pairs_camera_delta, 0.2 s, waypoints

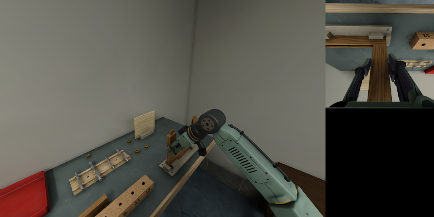R 55 188 539, -44 60 67, -68 27 -68, 44. Base. Camera 1371, 0 -93 -37

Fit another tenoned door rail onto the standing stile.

rotation rx=-0.5 ry=+0.0 rz=+0.0 grip=+18 | base forward=+0 left=+0 turn_left=+0.0
